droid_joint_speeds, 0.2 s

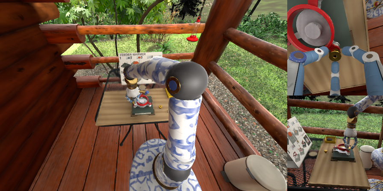R joints 9 17 31 106 -11 60 -99, 462 123 846, 1 -1 -100, -59 81 -2, 32, tips 0 -24 147, 21 12 147, -20 12 146. Torso joints 353. Camera 19 136 1377, 67 -12 -73, -18 -98 0

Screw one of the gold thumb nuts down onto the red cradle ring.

[0.33, 0.07, 0.38, 0.02, -0.11, -0.02, -2.15, 0.78, 0.000, 0.000, 0.000, 0.000, 0.000, 0.000, 0.000, 0.000, 0.000, 0.000]
